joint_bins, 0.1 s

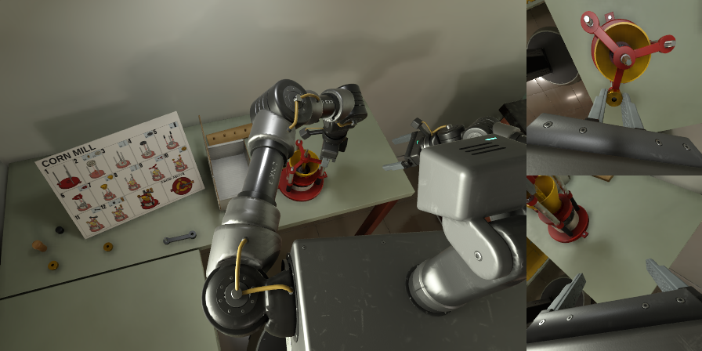R joints 71 50 -100 89 -30 4 -115, 586 -261 136, 31 54 -79, 87 -50 0, 108. L joints 93 -11 -124 65 -59 17 62, 555 -22 174, 0 0 -100, 95 -31 0, 26. Torso joints 873. Base. Camera -38 243 1128, 49 -6 -87, -7 -100 2

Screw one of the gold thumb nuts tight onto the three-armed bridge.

128 128 128 128 128 128 128 250 127 128 128 127 128 128 88 37 129 128 128 128
